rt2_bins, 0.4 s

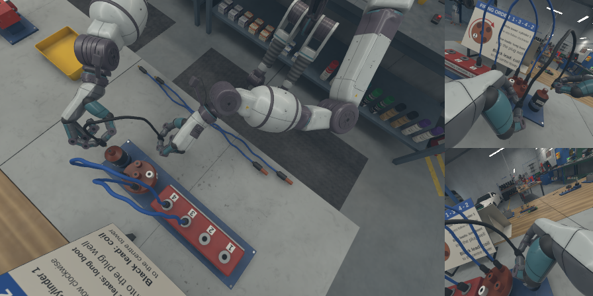R 1032 -133 155, 27 78 -57, 94 -34 -2, 2, tips 24 41 134, 27 73 135, 9 56 78. L 905 -42 101, 43 -67 -61, -84 -54 0, 3, tips 25 -41 134, 27 -73 135, 9 -56 78. Base. Camera 994 231 719, -31 -16 -94, -64 77 8

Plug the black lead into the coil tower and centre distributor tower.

0 130 136 120 130 127 128 255 128 128 128 128 128 128 128 128 128 128 128 128 128 128 128 255 128 128 128 128 128 128 128 128 128 128 128 128
